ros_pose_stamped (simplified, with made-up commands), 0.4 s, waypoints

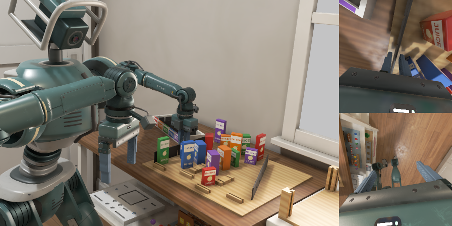R 364 -202 243, 0 0 -100, 0 -100 0, 110. L 273 484 49, 0 1 -100, 92 -40 0, 20. Base. Camera 798 -959 647, -36 88 -29, 92 39 4
right_pose: {position: {x: 0.3645, y: -0.2020, z: 0.2433}, orientation: {x: -1.000, y: 0.000, z: 0.000, w: 0.000}}
right_gripper: {position: 0.1100}
left_pose: {position: {x: 0.2730, y: 0.4837, z: 0.0485}, orientation: {x: -0.837, y: -0.546, z: -0.003, w: 0.002}}
left_gripper: {position: 0.0198}
base: {forward: 0.0000, left: 0.0000, turn_left: 0.000}

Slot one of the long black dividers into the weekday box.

right_pose: {position: {x: 0.3643, y: -0.2020, z: 0.2433}, orientation: {x: -1.000, y: 0.000, z: 0.000, w: 0.000}}
left_pose: {position: {x: 0.2728, y: 0.4837, z: 0.0485}, orientation: {x: -0.837, y: -0.547, z: -0.003, w: 0.002}}
left_gripper: {position: 0.0012}
base: {forward: -0.0001, left: 0.0001, turn_left: 0.000}
